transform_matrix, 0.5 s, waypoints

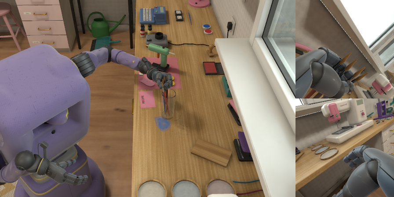R 453 -40 65, 20 84 -51, 98 -22 2, 83, tips 17 -11 104, 26 92 107, 7 92 107. L 456 457 194, 66 -75 2, -75 -65 -8, 3, tips 17 -28 106, 26 -47 107, 7 -47 107. Camera 1109 -321 1069, -51 52 -68, 72 70 0
right matrix: 0.092 0.976 0.200 0.453 0.505 -0.218 0.835 -0.040 0.858 0.024 -0.513 0.065; gripper: 0.083; thumb: 0.017 -0.011 0.104; index: 0.026 0.092 0.107; middle: 0.007 0.092 0.107
left matrix: -0.076 -0.751 0.655 0.456 -0.034 -0.655 -0.755 0.457 0.997 -0.079 0.025 0.194; gripper: 0.003; thumb: 0.017 -0.028 0.106; index: 0.026 -0.047 0.107; middle: 0.007 -0.047 0.107

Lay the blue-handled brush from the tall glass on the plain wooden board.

right matrix: 0.092 0.976 0.200 0.453 0.505 -0.219 0.835 -0.040 0.858 0.024 -0.513 0.065
left matrix: -0.070 -0.752 0.655 0.453 -0.038 -0.655 -0.755 0.456 0.997 -0.078 0.017 0.223; gripper: 0.000; thumb: 0.018 -0.040 0.101; index: 0.026 -0.039 0.102; middle: 0.007 -0.043 0.104
